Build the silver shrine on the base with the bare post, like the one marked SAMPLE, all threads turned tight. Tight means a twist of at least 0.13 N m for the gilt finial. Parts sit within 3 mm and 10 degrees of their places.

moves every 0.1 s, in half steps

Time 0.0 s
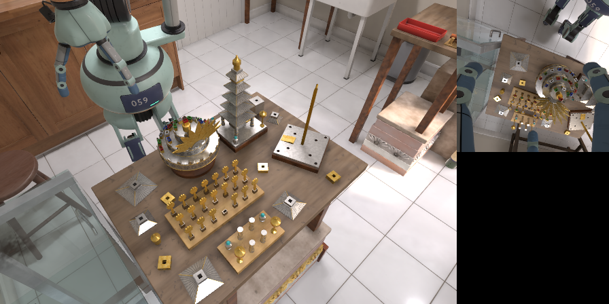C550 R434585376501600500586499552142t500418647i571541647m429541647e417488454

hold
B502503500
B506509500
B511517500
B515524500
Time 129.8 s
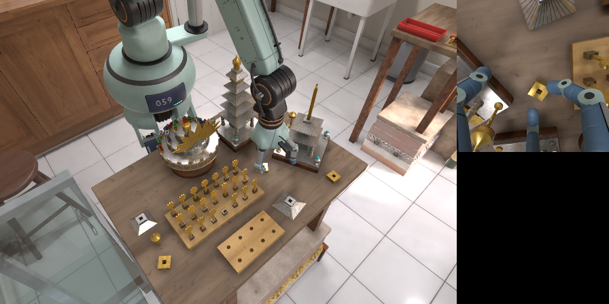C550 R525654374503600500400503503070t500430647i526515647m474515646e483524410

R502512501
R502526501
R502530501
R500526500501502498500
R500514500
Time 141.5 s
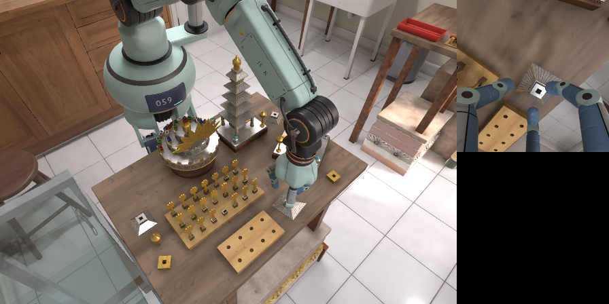C550 R536652345498600503575503434047t500462647i524514647m476514647e487544399

R499524502
R500526500
R501520498
R500512500
hold
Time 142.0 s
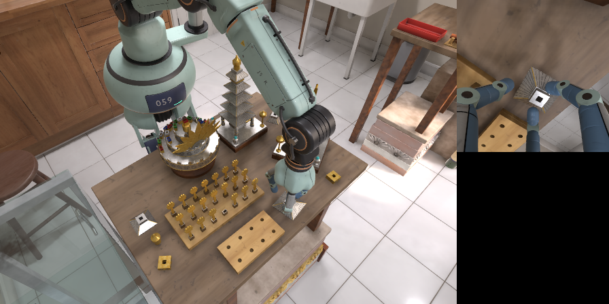C550 R536657346498600503575503434047t500462647i524514647m476514647e488547398

hold
R500500500i497498501m504498501
hold
Ri497498501
Ri495497500m504497500
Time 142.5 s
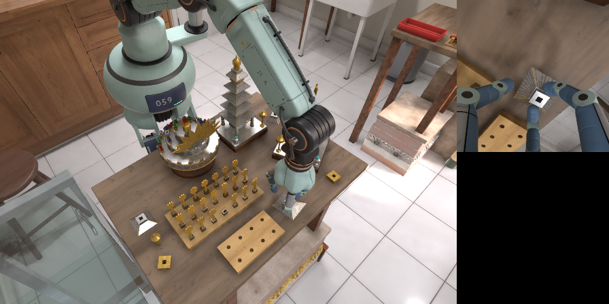C550 R536657346498600503575503434042t500462647i521513648m479512648e488547398

Ri495497500m505497500
Ri494497499m505497500
Ri495497499m506497499
Ri493496498m507496498
Ri492496497m508496497
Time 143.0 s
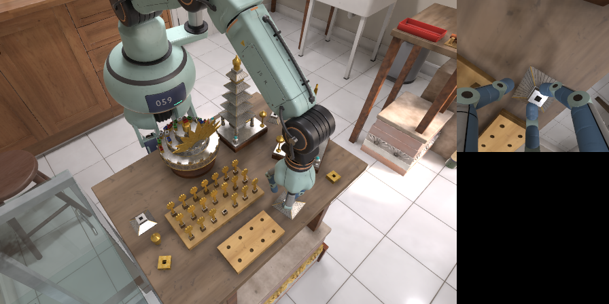C550 R536657346498600503575503434035t500462647i518509648m483509648e488547398

Ri491497496m509497496
Ri490499496m510499496
Ri489501496m511501496
R500498500m511501496
R500480500500498500500
R501458502500494500500
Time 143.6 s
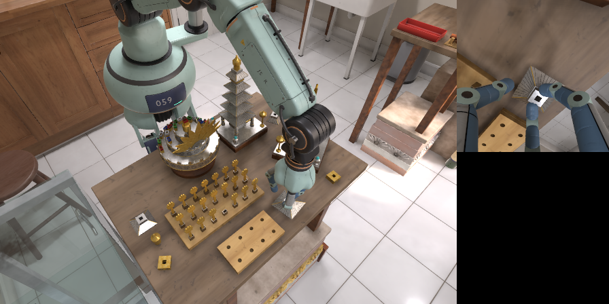C550 R536657346498600503575503434034t500462647i517509648m483509648e488546398

R503438511500484500500
R505430520500472500500
R506432524500466500500
R508440525501462498500
R506444524502462499500
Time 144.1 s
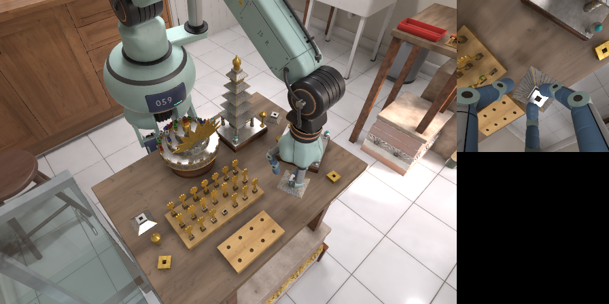C550 R537639351498600502590502456034t500462647i517509648m483509648e486534404

R506444524502462501500
R508448525500464500500
R507448527500462500500
R505450526500462500500
R508448525501462498500
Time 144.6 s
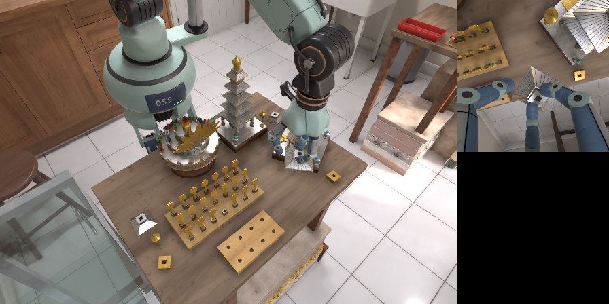C550 R539624358498600501600502491034t500462647i517509648m483509648e483524411

R509450527502462501500
R509450527502462501500
R508452525500464500500
R507452527500464500500
R509452529500462500500
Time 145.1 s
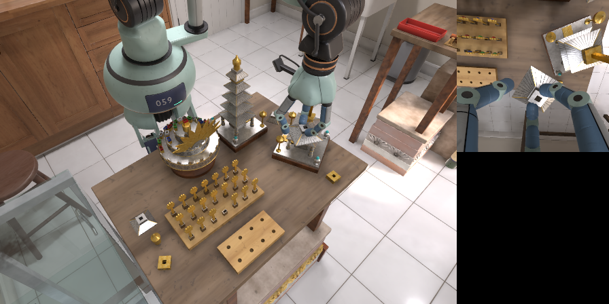C550 R541610365498600501597501526034t500462647i517509648m483509648e481516418

R511456530500462500500
R513458530500462500500
R511460530502464501500
R512462532500464500500
R516466535500462500500
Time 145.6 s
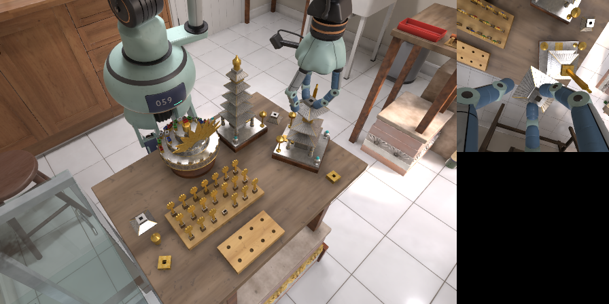C550 R544600373498600500583501556034t500462647i517509648m483509648e479511424

R518470540500462500500
R520474542500462500500
R521482545500462500500
R523490545500464500500
R524498544498468499500
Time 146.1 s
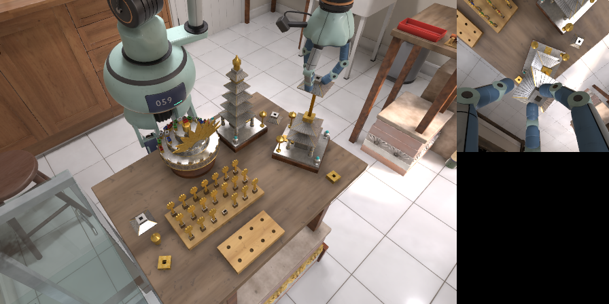C550 R549593385499600499556502583034t500462647i517509648m483509648e479508430

R519506538498472501500
R511506521499484502500
hold
hold
hold
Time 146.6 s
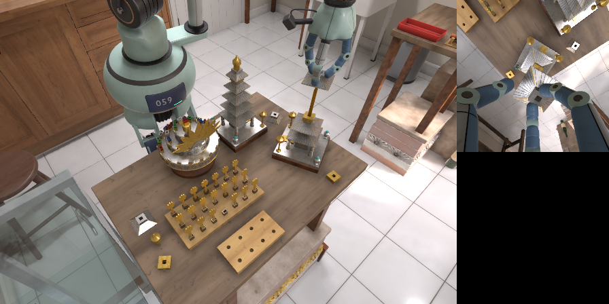C550 R552594391498600497544503590034t500462647i517509648m483509648e480507432

R500510500501500498500
R501518498
R499522498
R498524499
R500526500
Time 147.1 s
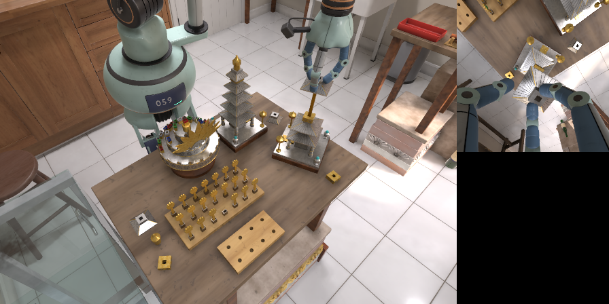C550 R552598390499600498544502590034t500462647i517509648m483509648e480508431

R500526500
R500532500
R500540500
R500550500
R500558500
